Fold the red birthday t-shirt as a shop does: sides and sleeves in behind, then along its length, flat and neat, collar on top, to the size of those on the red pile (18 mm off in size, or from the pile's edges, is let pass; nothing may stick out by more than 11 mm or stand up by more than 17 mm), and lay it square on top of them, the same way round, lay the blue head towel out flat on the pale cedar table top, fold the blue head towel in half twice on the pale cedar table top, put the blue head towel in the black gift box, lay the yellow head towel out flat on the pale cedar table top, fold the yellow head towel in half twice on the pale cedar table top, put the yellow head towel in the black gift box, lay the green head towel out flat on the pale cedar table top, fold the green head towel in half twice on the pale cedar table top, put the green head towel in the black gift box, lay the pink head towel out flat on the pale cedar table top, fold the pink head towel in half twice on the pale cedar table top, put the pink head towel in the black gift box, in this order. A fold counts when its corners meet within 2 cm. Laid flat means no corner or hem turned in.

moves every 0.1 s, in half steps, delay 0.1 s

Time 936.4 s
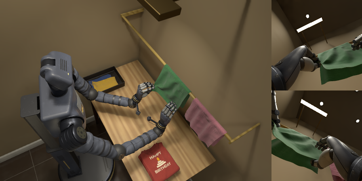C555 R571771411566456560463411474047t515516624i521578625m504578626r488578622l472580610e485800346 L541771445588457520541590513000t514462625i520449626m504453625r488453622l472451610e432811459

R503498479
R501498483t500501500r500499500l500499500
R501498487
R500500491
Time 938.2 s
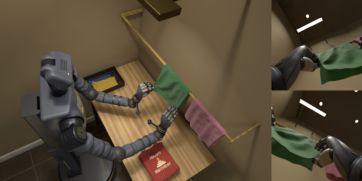C555 R571773407567456560463411475028t515526624i521570625m504569625r488566622l473568610e485800344 L541771446588457520541590513000t514462625i520449626m504453625r488453622l472451610e432811459

R498504499t500503500i500496500m500495500
R498504499t500503500i500496500m500495500r500495500l500495500
R498504499t500503500i500496500m500495500
R500504500t500507500i500496500m500495500r500495500l500495500
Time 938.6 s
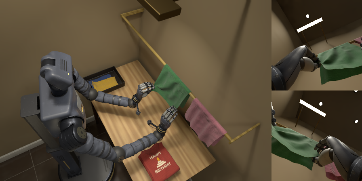C555 R571773406567456560463411475020t515529624i521565625m504563625r488561622l472563609e485800344 L541771445588457520541590513000t514462625i520449626m504453625r488453622l472451610e432811459

R500504500t500504500i500496500m500495500
R498504499t500503500i500495500m500495500r500495500l500495500
R498506499t500503500i500495500m500495500r500495500l500495500
Rt499504500i500495500m500495500r500495500l500495500
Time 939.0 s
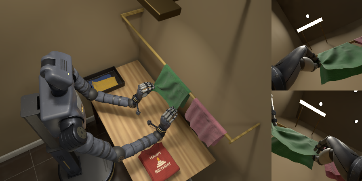C555 R571775406567456560463411475009t516534624i521559625m504557625r488555622l472557609e485800344 L541771445588457520541590513000t514462625i520449626m504453625r488453622l472451610e432811459

R500502500i500495500m500495500r500495500l500495500
Rt500504500i500495500m500495500r500495500l500495500
Rt500504500i500495500m500495500r500495500l501495500
Rt500504500i500495500m500494500
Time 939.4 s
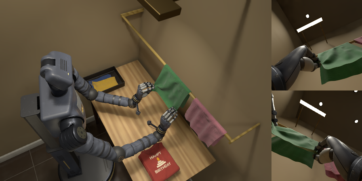C555 R571775406567456560463411475000t515538624i521554626m504552626r488550622l472552609e485800344 L541771446588457520541590513000t514462625i520449626m504453625r488453622l472451610e432811459

Rt500505500i500494499
Rt500507500i500494498l500499500
Rt500507499i499496499m500497498
Rt501512496i499493498m500495498
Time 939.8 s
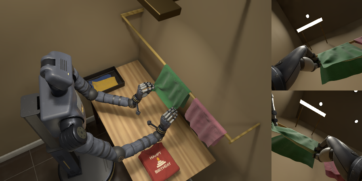C555 R571775406567456560463411475000t515538626i522552626m504549627r488547622l473549609e485800344 L541771445588457520541590513000t514462625i520449626m504453625r488453622l472451610e432811459

Rt502518493i498489496m500494497
Rt502521491i499487495m501493496
hold
R496498498 L498498499
